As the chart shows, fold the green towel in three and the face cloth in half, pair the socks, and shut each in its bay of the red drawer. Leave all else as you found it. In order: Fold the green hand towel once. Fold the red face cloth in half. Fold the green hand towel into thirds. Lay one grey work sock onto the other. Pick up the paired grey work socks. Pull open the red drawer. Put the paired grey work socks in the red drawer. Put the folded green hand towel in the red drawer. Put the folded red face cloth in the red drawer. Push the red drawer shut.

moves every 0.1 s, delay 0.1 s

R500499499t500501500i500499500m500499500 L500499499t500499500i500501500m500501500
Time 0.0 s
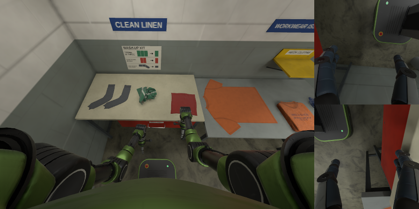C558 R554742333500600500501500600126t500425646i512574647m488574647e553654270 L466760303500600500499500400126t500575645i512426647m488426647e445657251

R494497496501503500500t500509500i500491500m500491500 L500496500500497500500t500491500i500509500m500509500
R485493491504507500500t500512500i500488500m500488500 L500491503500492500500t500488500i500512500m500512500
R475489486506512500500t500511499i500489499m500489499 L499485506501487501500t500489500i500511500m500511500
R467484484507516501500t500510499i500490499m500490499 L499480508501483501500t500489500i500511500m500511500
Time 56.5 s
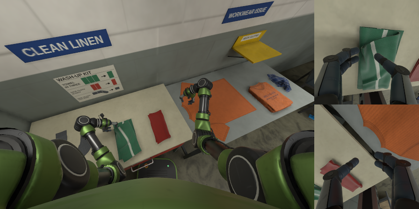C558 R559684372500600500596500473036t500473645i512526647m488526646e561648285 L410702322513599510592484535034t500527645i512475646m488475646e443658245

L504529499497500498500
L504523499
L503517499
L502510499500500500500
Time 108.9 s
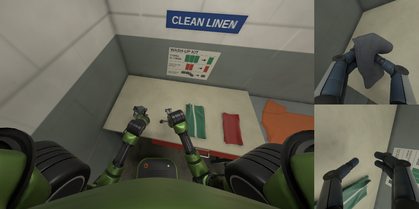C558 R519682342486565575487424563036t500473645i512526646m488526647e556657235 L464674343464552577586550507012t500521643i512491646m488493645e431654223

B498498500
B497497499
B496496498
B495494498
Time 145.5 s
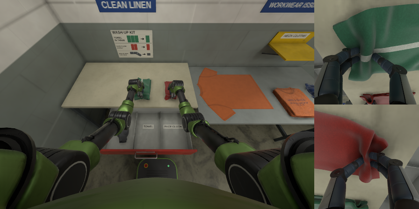C558 R533707407501600501526500404010t500486646i512513647m488514647e547635305 L461707410504600501522498597027t500521645i512476646m488477647e448633308

Rt500501499i500494499m500494499 Lt500495500i500504500m500505500
R500503498i500493499m500499499 Lt500494500i500505500m500506500
Ri500493499 Lt500493500i500505500m500506500
Ri500493499 L500503497t500499499i500505500m500507499
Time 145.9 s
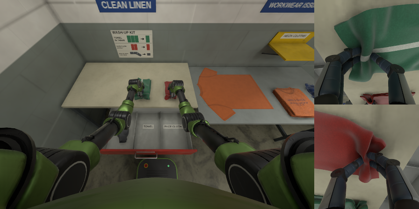C558 R533707407501600500526500404007t500486646i512509647m488512647e547634305 L461707410504600501522498597021t500517646i512479647m488480647e448633308

R500502499t500506498i500495498m500496499 Li500506500m500502499
Rt500514494i500489494m500489496 Li500506500
R500503499t500522489i500483491m500483493 Li500506499
Rt500523488i500482490m500483492 Li500506500
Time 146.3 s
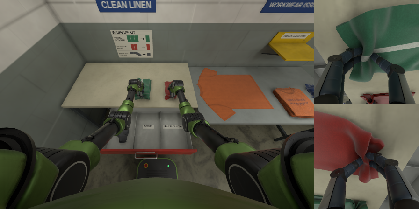C558 R533707407501600500526500404004t500487645i512506647m488511646e547635305 L461706410504600501522498597019t500518646i512483647m488482647e448634308

Ri500483491 Li500506500
Lt500494498i500504498m500504499
Lt500485494i500511495m500511496
R500503499 Lt500477489i500517492m500517493
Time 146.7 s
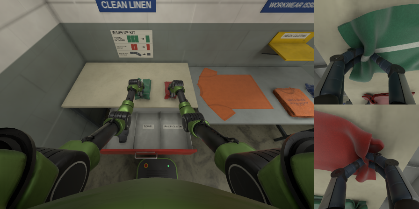C558 R533708407501600500526500404000t500489644i512506646m488507645e547635305 L461707410504600501522498597014t500516645i512486646m488483646e448634308

Lt500478489i500517493m500518493
L499503498m500516494
hold
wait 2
R501490495500500501500 L500491495500502502500
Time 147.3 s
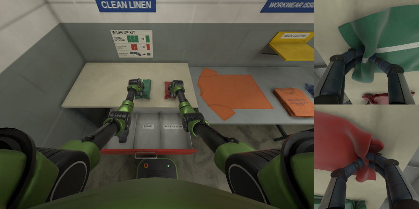C558 R533708407501600500526500404000t500489644i512506646m488507645e546634305 L461707410504600501522498597009t500513644i512488645m488486645e448634308

R501476490500500502500 L500478490499504503500
R501461484500499502500m500487494 L502463484499505503500
R502450479500498501500 L504452479500506503500
R503446473499498500500 L508448473500506502500
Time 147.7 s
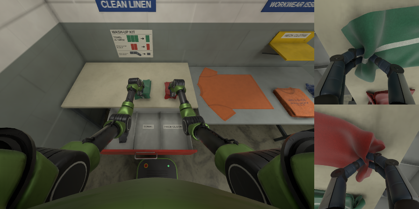C558 R533701403499600501527501404000t500489644i512506646m488507644e547638299 L461700406502600500526500597008t500513644i512488645m488487645e448637302

R503447469499497500500 L510448469500505501500
R504449467499497499500 L512449467500505501500
R504451467499497499500 L513451466501505502500
R504454464499497499500 L514454462501505504500
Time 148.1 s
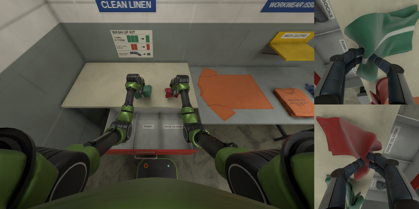C558 R534682394499600501530501405000t500489644i512506646m488507644e548644292 L464682397500600501532499595008t500513644i512488645m488487645e449643295

R504459461499497499500 L515459458501505507500
R505465456500498498500 L515465453499505511500
R504471453501498498500 L516471449497504514500
R504477452501499497500 L515477448494503515500
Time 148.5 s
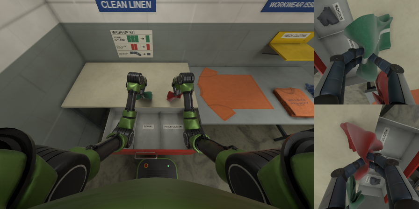C558 R536667380501600501533501406000t500489644i512506646m488507644e549648285 L469667382492600503538500593008t500513644i512488645m488487645e451647287

R503484453501499497500 L514484450491502514500
R502498456 L510498454488503510500
R501511460500499500500 L507511459486503504500
R501521467500500501500 L503520467487503499500
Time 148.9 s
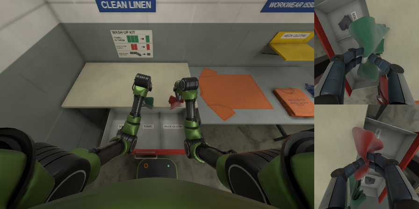C558 R537662362504600503534502406000t500489644i512506646m488507644e550654270 L474662363475597493540517590008t500512643i512487646m488487645e455650280

R500523475500500502500 L501523475488503496500
R500517485 L500517485
R500508493 L499509493496501498500
hold
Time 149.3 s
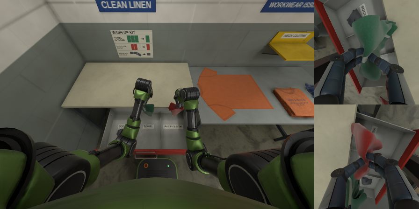C558 R537668354502600503534503406000t500489644i512506646m488507644e551656261 L474668355477596482544526586008t500512643i512487646m488487645e454651278

hold
hold
hold
hold
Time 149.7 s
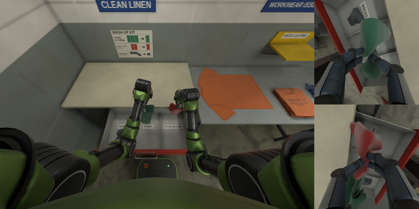C558 R537669354502600503534502406000t500489644i512506646m488507644e551656261 L474669354478596481544527586008t500512643i512487646m488487645e454651277

L500499499500501500500
L500499499
hold
hold
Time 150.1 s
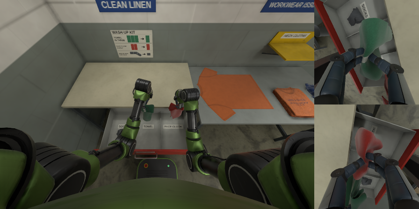C558 R537669354502600503534502406000t500489644i512506646m488507644e551656261 L474669355478596481544527586008t500512643i512487646m488487645e454651277

hold
hold
hold
hold
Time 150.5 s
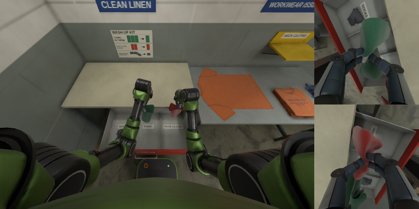C558 R537669354502600503534502406000t500489644i512506646m488507644e551656261 L474669355478596481544527585008t500512643i512487646m488487645e454651277

hold
hold
hold
hold
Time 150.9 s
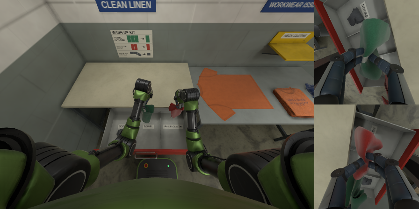C558 R537669354502600503534502406000t500489644i512506646m488507644e551656261 L474669355478596481544527585008t500512643i512487646m488487645e454651277

hold
hold
hold
hold
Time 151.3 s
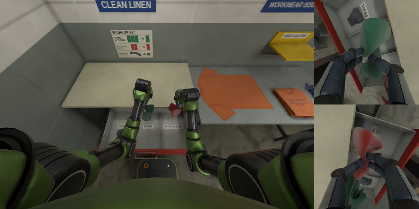C558 R537669354502600503534502406000t500489644i512506646m488507644e551656261 L474669355478596481544527585008t500512643i512487646m488487645e454651277

hold
hold
hold
hold
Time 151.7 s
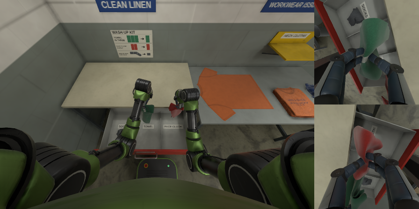C558 R537669354502600503534502406000t500489644i512506646m488507644e551656261 L474669355478596481544527585008t500512643i512487646m488487645e454651277

hold
hold
hold
hold
